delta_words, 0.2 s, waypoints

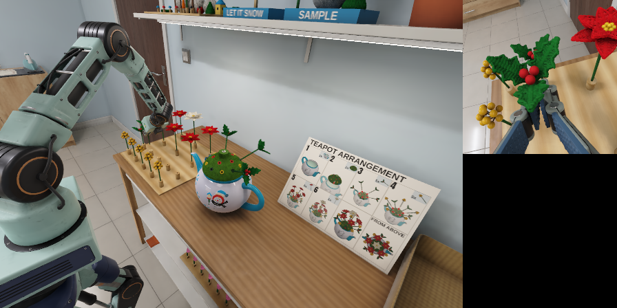R -412 521 1004, -52 64 56, 73 0 68, 2. Base. Camera 666, 2 53 84, 100 -4 0

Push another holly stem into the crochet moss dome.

R up 13 tipaway 0 close 2 B500500500
